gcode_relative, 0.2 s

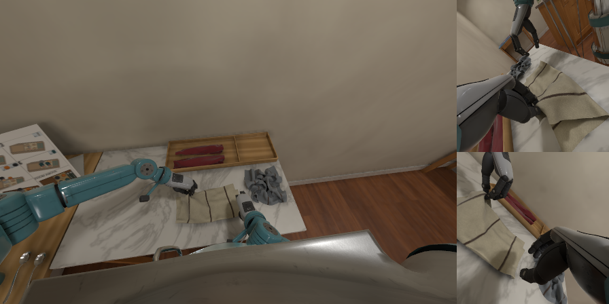R 276 -83 937, 17 0 -99, 99 4 17, 36, tips 15 21 124, 21 72 125, 4 72 125. L 374 129 921, 0 0 -100, 1 100 0, 0, tips 14 -43 123, 22 -55 125, 4 -53 123. Base. Camera 96 -9 1543, 60 -8 -79, -13 -99 0

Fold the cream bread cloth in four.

T1 G91 G1 X11.4 Y3.4 Z-2.7 A-0.8 B1.0 C7.1 S37.5
T1 M100 (index) 0.0 1.2 0.0
T1 M100 (middle) 0.0 0.9 0.0
